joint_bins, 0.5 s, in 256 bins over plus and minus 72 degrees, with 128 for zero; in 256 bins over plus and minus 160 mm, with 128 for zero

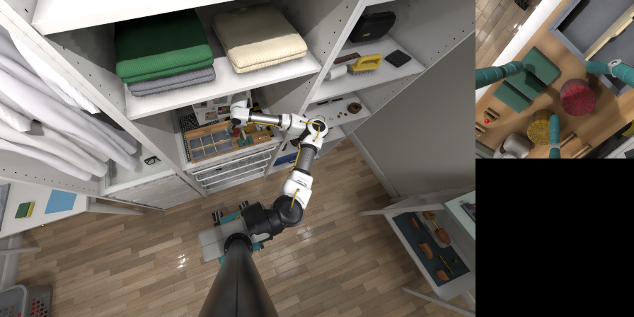R joints 88 50 -85 114 90 -93 52, 545 -202 136, 0 1 -100, 98 21 0, 90, tips 0 -51 200, 44 26 200, -44 26 200. Torso joints 417. Base. Camera 41 -27 1027, 37 -12 -92, -33 -95 0

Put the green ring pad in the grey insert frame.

126 134 128 131 126 129 134 131 128 128 128 128 128 128 128 128 128 128 128 128 128
